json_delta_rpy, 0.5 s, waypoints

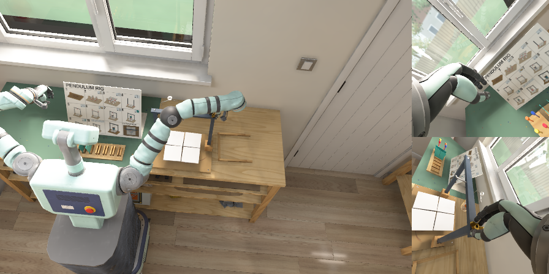R 446 -548 345, 1 0 -100, 61 79 0, 18, tips 12 24 105, 20 54 105, 5 54 105. L 380 198 420, 17 0 -98, -98 0 -17, 15, tips 12 -25 104, 20 -53 105, 5 -53 105. Base. Camera -418 -492 1486, 54 -2 -84, 7 -99 7

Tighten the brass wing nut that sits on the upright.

{"right": {"position": {"x": -0.3, "y": -0.9, "z": -0.5}, "rotation": {"roll": 0.1, "pitch": 0.0, "yaw": -0.1}, "grip": 0.00, "thumb": {"thumb_x": 2.1, "thumb_y": 19.5, "thumb_z": -4.9}, "index": {"index_x": -1.0, "index_y": -8.7, "index_z": -1.9}, "middle": {"middle_x": 0.0, "middle_y": -10.8, "middle_z": -2.9}}, "left": {"position": {"x": -0.5, "y": -0.4, "z": 0.2}, "thumb": {"thumb_x": 0.0, "thumb_y": -0.1, "thumb_z": 0.0}, "middle": {"middle_x": 0.0, "middle_y": -0.5, "middle_z": 0.2}}, "base": {"forward": 0.0, "left": 0.1, "turn_left": 0.0}}
